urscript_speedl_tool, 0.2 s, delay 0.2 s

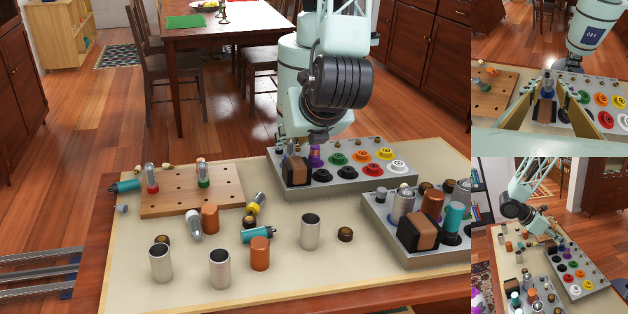R 124 477 869, -12 69 71, 99 0 16, 39. Base. Camera 617, -2 52 86, 100 3 0

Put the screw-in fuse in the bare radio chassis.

speedl(in_tool([0.012, -0.203, -0.024, 0.32, 0.00, -0.33]), a=5)
rq_move(198)
set_base([0.000, 0.000, 0.00])
